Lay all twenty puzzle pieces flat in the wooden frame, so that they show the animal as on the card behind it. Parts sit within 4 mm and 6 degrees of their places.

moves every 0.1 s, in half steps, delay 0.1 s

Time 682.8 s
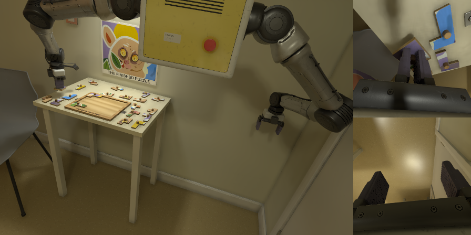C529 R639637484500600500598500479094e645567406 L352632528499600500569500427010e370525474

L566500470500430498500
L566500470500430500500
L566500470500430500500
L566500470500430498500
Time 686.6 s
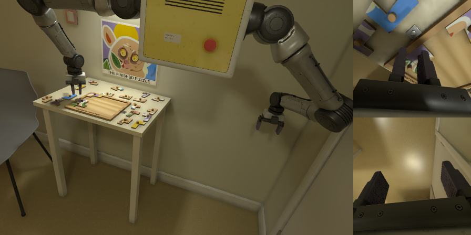C529 R639637484500600500598500479094e645566406 L374633519500600500595500532022e368520474

L451518528500514500500
L472522516500508500500
L488514508
hold
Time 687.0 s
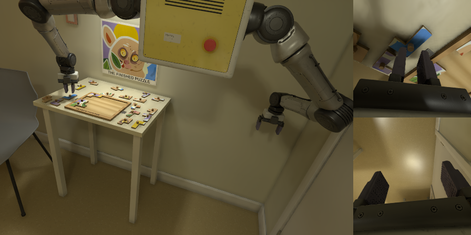C529 R639637484500600500598500479094e645566406 L365636524500600499597500524022e370526474

L498500500
hold
L500504500
L500518500e505512507
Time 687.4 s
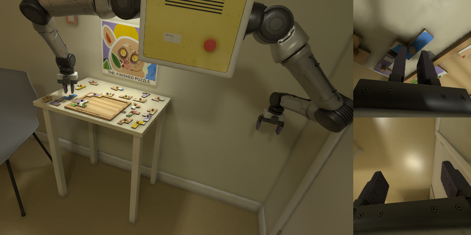C529 R639637484500600500598500479094e645566406 L364637524500600500597500524022e370526474

L500530500
L502528500
L500522498
L500512500
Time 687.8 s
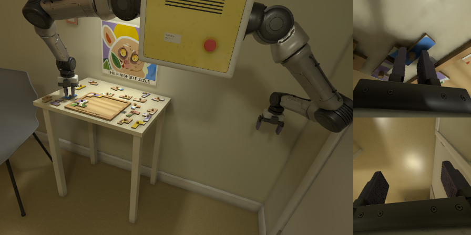C529 R639637484500600500598500479094e645567406 L365642524500600500597500524022e371531475

hold
hold
L500500500500502500478
hold
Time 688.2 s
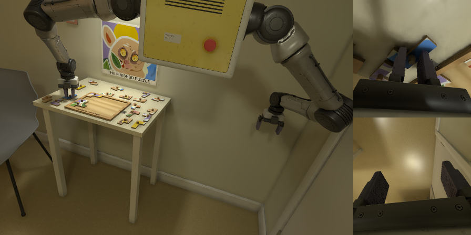C529 R639637484500600500598500479094e645567406 L365643524500600500597500524022e371532475

L500500500500500500500
hold
hold
hold
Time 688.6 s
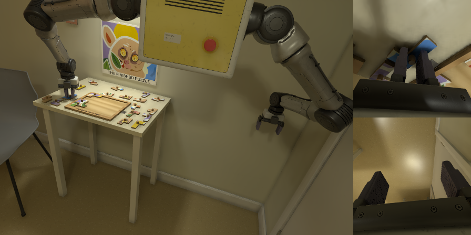C529 R639637484500600500598500479094e645567406 L365643524500600500597500524012e371532475

hold
hold
L498498500
L498484500
L502468498
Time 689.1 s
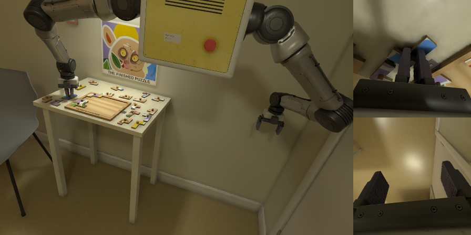C529 R639637484500600500598500479094e645567406 L365642524500600500597500524010e371530475

L516456491
L533452483
L559466468
L582484457
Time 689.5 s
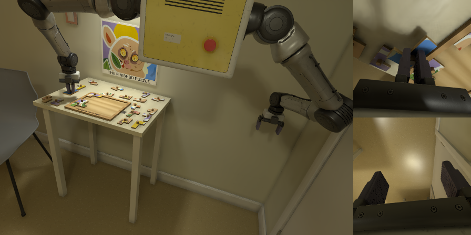C529 R639637484500600500598500479094e645567406 L372633520499600500597501524010e369519474

L592496449
L593500452
L591500451
L591500451
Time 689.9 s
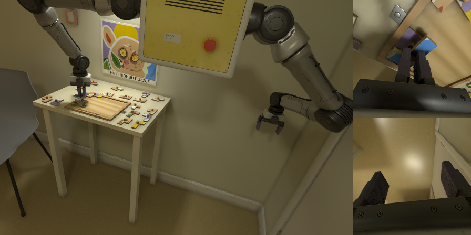C529 R639637484500600500598500479094e645567406 L392632510499600500597501523010e368517473

L591500451
L589500451
L589502451
L591502451
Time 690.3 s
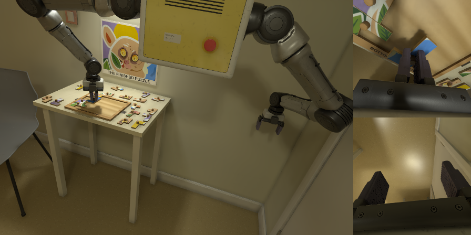C529 R639637484500600500598500479094e645567406 L411632499500600500597500523010e368522473

L591502453
L586506454
L563510465
L537514480
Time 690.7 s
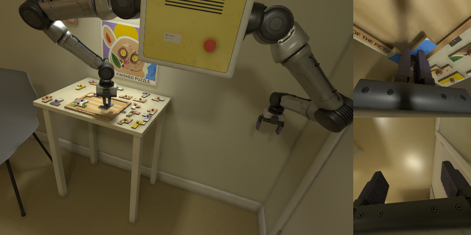C529 R639637484500600500598500479094e645567406 L429633490500600500597500524010e371533471

L514520493
L502526498
L500520500
L500510500
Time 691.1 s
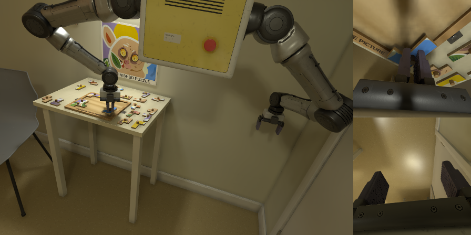C529 R639637484500600500598500479094e645567406 L431638489500600500597500524010e372538471

hold
hold
hold
L500506500
L500512500
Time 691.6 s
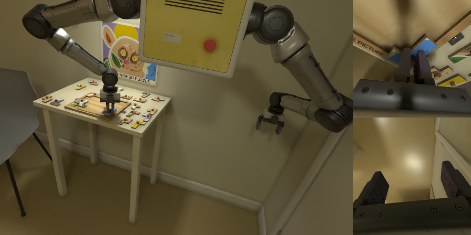C529 R639637484500600500598500479094e645567406 L431638489500600500597500524010e372539471

L500514500
L500514500
L500510498
L503506495
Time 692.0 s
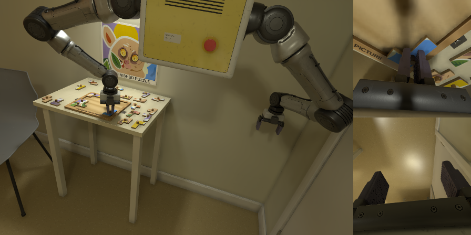C529 R639637484500600500598500479094e645567406 L431641489500600500597500523010e373541470

hold
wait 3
L500500498500500500510
L500500498500500500507
hold
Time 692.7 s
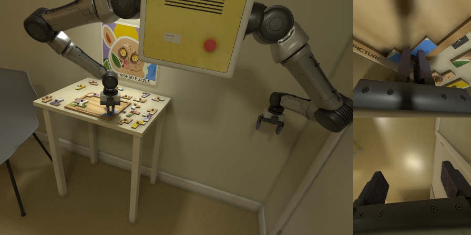C529 R639637484500600500598500479094e645567406 L431642488500600500597500523010e373542470

hold
hold
hold
L500492500
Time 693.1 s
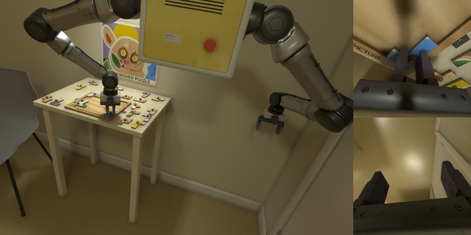C529 R639637484500600500598500479094e645567406 L431642488500600500597500523017e373542470

L500474500
L509462498500502500505
L522462493500510500500
L547472484500520500500
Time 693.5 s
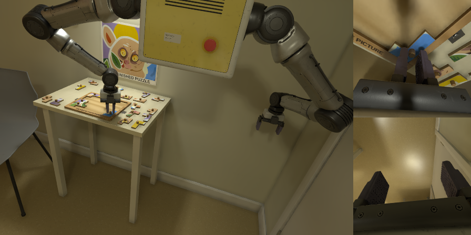C529 R639637484500600500598500479094e645567406 L433636488500600500598500522017e372538471

L572484473500528500500
L588494467500534500500
L592498466500538500500
L592502468500538500500e549586503
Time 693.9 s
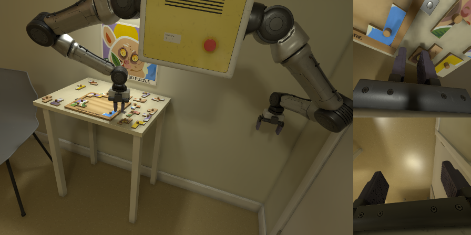C529 R639637484500600500598500479094e645567406 L449633482500600500600500500022e378552470

L592508468500538500500e556588505
L576514472500532500500e553574502
L550520481500520500500e539552499
L525518489500510500500e523528499
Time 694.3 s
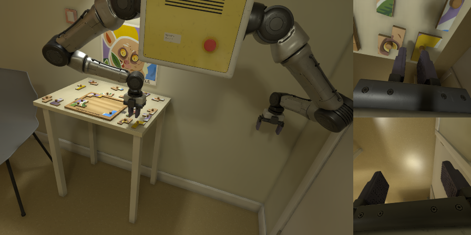C529 R639636484500600500598500479094e645567406 L466635475500600500597500474022e388568470

hold
L500502500
hold
hold
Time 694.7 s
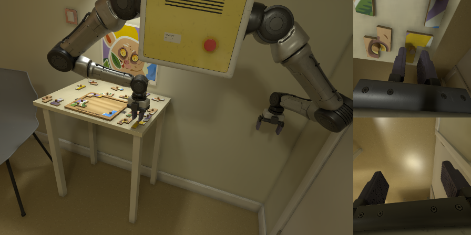C529 R639637484500600500598500479094e645566406 L468637474500600500596500472022e390569470

L500516500
L502530502
L502530500
L500522500500500500478
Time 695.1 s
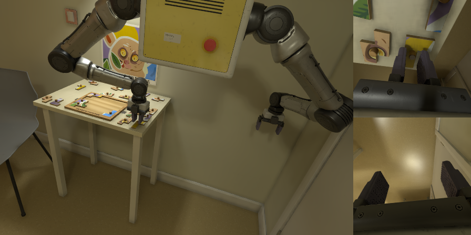C529 R639637484500600500598500479094e645567406 L469642475500600500596500472022e391571470

L498512500
hold
hold
hold
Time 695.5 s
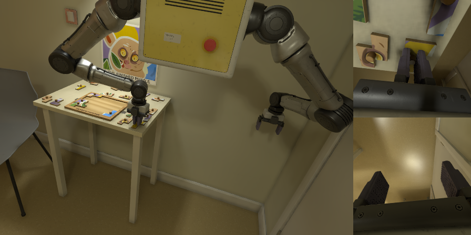C529 R639637484500600500598500479094e645566406 L468643475500600500596500472010e391571469

hold
L500498500
L500484500
L497468503500502500500
L486456517500512500500
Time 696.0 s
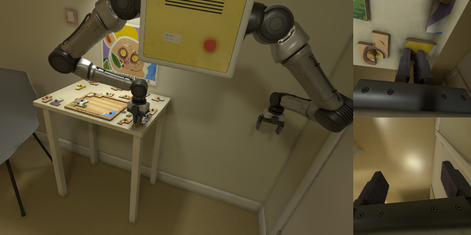C529 R639637484500600500598500479094e645566406 L468640475500600500596500471010e390570470

L470452534500526500500
L445466561500548500500
L424484581500566500500
L413494591500572500500
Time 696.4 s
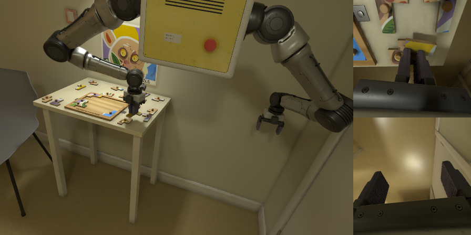C529 R639637484500600500598500479094e645566406 L457632487500600500581500441010e382556477

L413498591500572500500
L416500589500572500500
L416500589500574500500
L415500591500574500500
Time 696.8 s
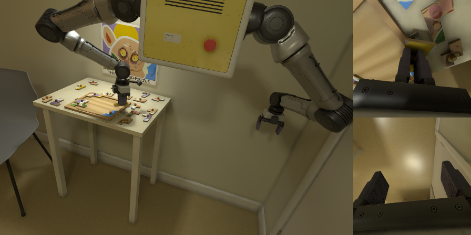C529 R639637484500600500598500479094e645566406 L438632506500600500538500408010e376540482

L415500591500574500500
L415502591500574500500
L419504586502570500500
L441508562502552500500
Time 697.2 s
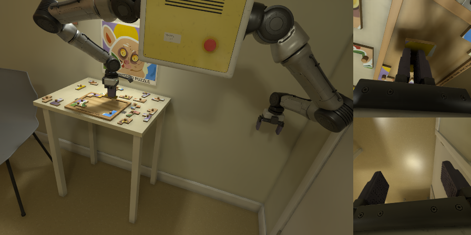C529 R639637484500600500598500479094e645566406 L420633526500600500485500401010e375533484

L465514535500532500500
L486522515500516500500
L497526503
L500520498
